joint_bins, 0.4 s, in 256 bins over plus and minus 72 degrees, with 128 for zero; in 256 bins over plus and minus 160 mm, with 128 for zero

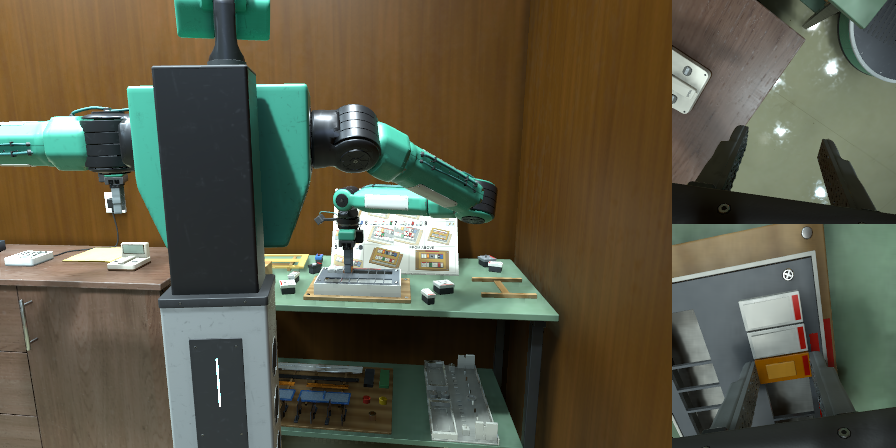R joints 45 56 -67 122 62 -90 -19, 441 -256 61, 0 0 -100, 99 -16 0, 44. L joints 91 82 -88 123 92 -93 -33, 440 413 256, -1 0 -100, -96 -27 0, 62. Torso joints 668. Base. Camera -892 -184 459, 98 -3 -20, -3 -100 -2

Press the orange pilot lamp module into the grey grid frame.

128 128 128 128 128 128 128 130 128 128 128 128 128 128 128 143 128 128 128 128
